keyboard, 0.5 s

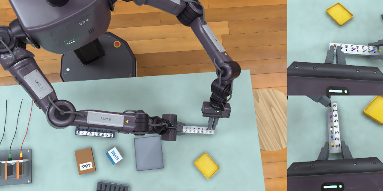R 180 1311 59, 66 75 -4, -5 0 -100, 30. L 307 1282 68, -4 72 -69, -100 0 6, 6. Base. Camera 1332, 1 99 16, 100 -1 0

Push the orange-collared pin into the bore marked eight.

R> x28 L> r11 s1 x6
